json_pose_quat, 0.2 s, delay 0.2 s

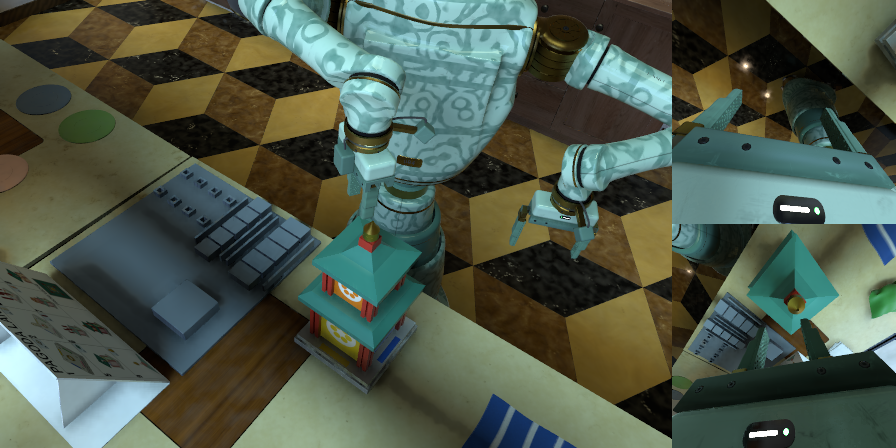R 507 -60 402, 1 0 -100, 83 56 1, 46. L 348 297 218, -1 -1 -100, 0 -100 1, 110. Base. Camera 1108 12 1009, -66 -12 -74, -23 97 5
{"right": {"position": [0.507, -0.060, 0.402], "rotation": [0.002, 0.471, 0.882, 0.003], "gripper": 0.046}, "left": {"position": [0.348, 0.297, 0.218], "rotation": [0.005, 1.000, 0.000, -0.005], "gripper": 0.110}, "base": [0.000, 0.000, 0.000]}

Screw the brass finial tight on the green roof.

{"right": {"position": [0.472, -0.141, 0.405], "rotation": [0.000, 0.471, 0.882, 0.001]}, "left": {"position": [0.348, 0.296, 0.218], "rotation": [0.004, 1.000, 0.000, -0.004]}}
